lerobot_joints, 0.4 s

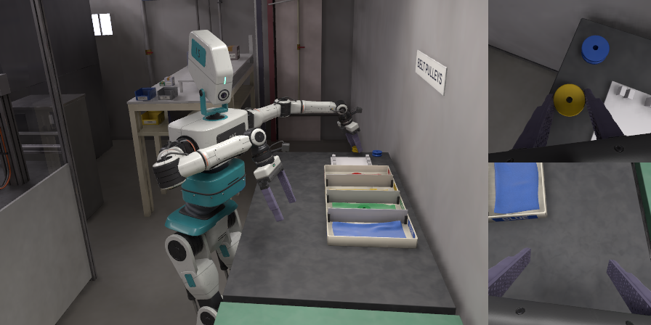R joints 107 54 -89 118 -93 85 55, 481 -203 166, 38 6 -92, 16 -99 0, 128. L joints 87 87 -92 55 -97 64 23, 389 812 38, 24 32 -91, 80 -60 0, 49. Torso joints 372. Base. Camera 1093 -1391 844, -51 78 -36, 85 53 -5
{"right_j1.pos": 107.1, "right_j2.pos": 53.9, "right_j3.pos": -88.9, "right_j4.pos": 117.8, "right_j5.pos": -93.0, "right_j6.pos": 85.4, "right_j7.pos": 55.4, "right_grip.pos": 100, "left_j1.pos": 87.1, "left_j2.pos": 87.3, "left_j3.pos": -91.7, "left_j4.pos": 54.8, "left_j5.pos": -96.6, "left_j6.pos": 63.9, "left_j7.pos": 22.8, "left_grip.pos": 38, "t1.pos": 372.4, "forward.pos": 0.0, "left.pos": 0.0, "turn_left.pos": 0.0}

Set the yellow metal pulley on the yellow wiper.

{"right_j1.pos": 107.0, "right_j2.pos": 53.9, "right_j3.pos": -88.9, "right_j4.pos": 117.8, "right_j5.pos": -93.0, "right_j6.pos": 85.4, "right_j7.pos": 55.4, "right_grip.pos": 100, "left_j1.pos": 91.7, "left_j2.pos": 88.6, "left_j3.pos": -86.4, "left_j4.pos": 60.8, "left_j5.pos": -102.3, "left_j6.pos": 72.7, "left_j7.pos": 24.4, "left_grip.pos": 31, "t1.pos": 372.4, "forward.pos": -0.1, "left.pos": 0.0, "turn_left.pos": 0.0}
